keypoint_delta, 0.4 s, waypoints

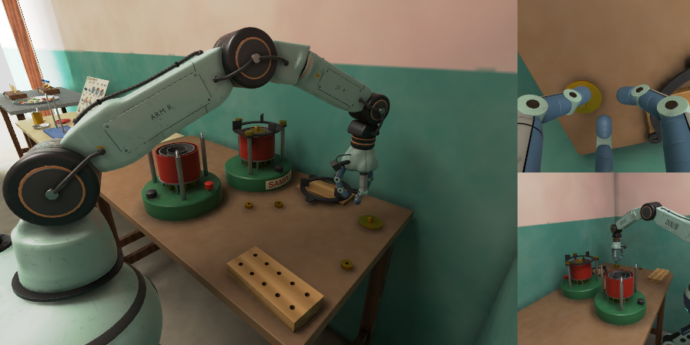R 265 414 714, -1 100 1, -1 -1 100, 32, tips 0 -24 146, 20 12 146, -20 12 147. Base. Camera 506, -1 43 90, 100 2 0

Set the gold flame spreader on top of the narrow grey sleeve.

R551532489491500494513500502t500500500i500500500m500500500 B500500500
